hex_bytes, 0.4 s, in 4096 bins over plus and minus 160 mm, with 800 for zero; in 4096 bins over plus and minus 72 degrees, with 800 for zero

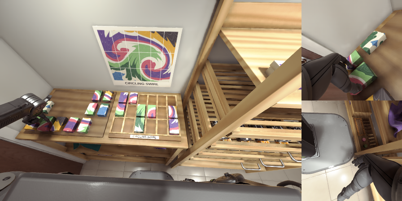R 219 976 -54, 32 80 -51, -43 60 68, 81, tips 13 -10 103, 18 89 104, 3 90 105, -11 90 102, -24 88 86. L -611 573 283, 0 100 -7, 100 0 -2, 34, tips 13 -7 105, 13 -72 105, 5 -37 62, -8 -33 55, -18 -33 50. Base. Camera 1489, 0 80 60, 100 0 0

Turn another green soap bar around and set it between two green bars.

80080080080080080000080080080080080080080080080080080080080080080081381C92D80E7F080D7F27FE8347FF7FF7C8800800800800800800800800800800800800800
